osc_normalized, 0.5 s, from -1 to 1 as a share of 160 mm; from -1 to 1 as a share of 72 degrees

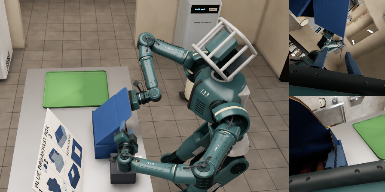R 510 -100 983, 96 -4 -28, -6 -100 -5, 2. L 482 149 1060, -16 -98 -6, 60 -15 79, 46. Base. Camera 670 1283 2171, -17 -76 -63, -98 16 7

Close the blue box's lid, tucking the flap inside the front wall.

[0.000, 0.000, 0.000, 0.000, 0.000, 0.000, 1.00, 0.009, -0.274, 0.107, -0.138, 0.105, -0.016, 0.16, 0.000, 0.000, 0.000]
